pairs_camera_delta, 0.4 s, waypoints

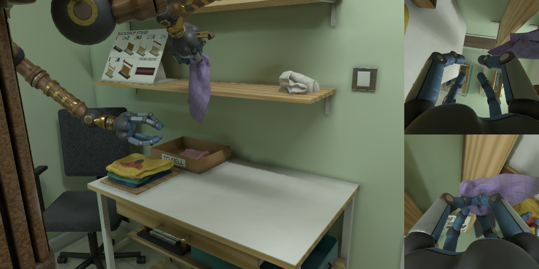R -28 -306 1362, 30 30 91, -77 63 5, 7, tips 0 -13 177, 13 0 176, 0 14 176, -13 0 177. L -183 -9 1419, 98 19 -7, 20 -82 53, 49, tips 0 34 179, 35 0 179, 0 -35 179, -34 0 179. Base. Camera 617, -4 -96 -28

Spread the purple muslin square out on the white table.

R: position x=+18 y=+26 z=-54 rotation rx=-0.7 ry=+0.0 rz=+0.5 grip=-7 thumb thumb_x=+0 thumb_y=+20 thumb_z=-13 index index_x=-27 index_y=+0 index_z=-19 middle middle_x=+1 middle_y=-29 middle_z=-21 ring ring_x=+30 ring_y=+0 ring_z=-21 | L: position x=+0 y=+0 z=+0 grip=+1 thumb thumb_x=+0 thumb_y=+0 thumb_z=+0 index index_x=+0 index_y=+0 index_z=+0 middle middle_x=+0 middle_y=+0 middle_z=+0 ring ring_x=+1 ring_y=+0 ring_z=+0 | base forward=+0 left=+0 turn_left=+0.0
